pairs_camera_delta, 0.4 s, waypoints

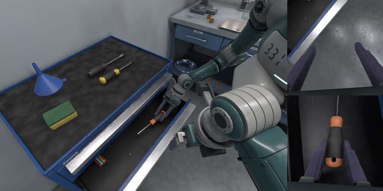R 84 110 791, -48 76 44, -64 -64 42, 32. L 119 127 391, -2 47 89, 99 -11 8, 80. Camera 724, -1 -67 -74

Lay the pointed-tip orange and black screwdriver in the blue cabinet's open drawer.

R: position x=-6 y=+18 z=+29 rotation rx=+0.1 ry=+0.2 rz=-0.7 grip=-31 | L: position x=+0 y=+0 z=+0
